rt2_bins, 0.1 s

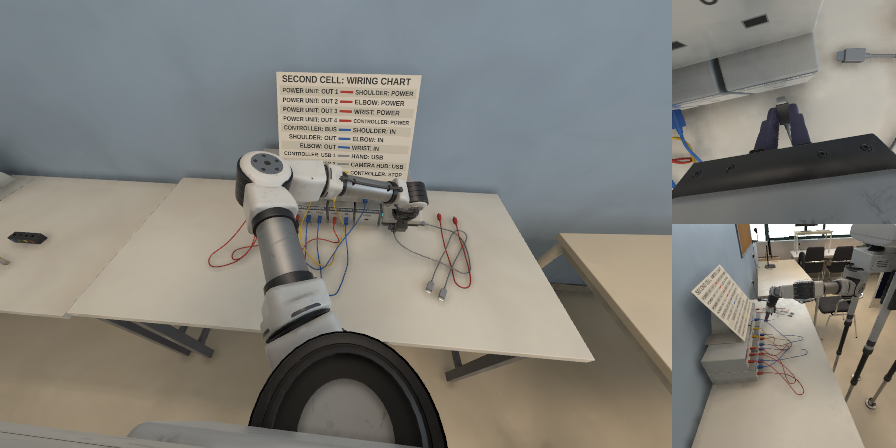R 768 -148 47, 36 0 -93, 1 -100 0, 16. Base. Head 5 49. Camera 248 7 634, 66 6 -75, 9 -100 0

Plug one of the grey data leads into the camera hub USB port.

0 130 128 128 128 128 128 255 128 128 128 128 128
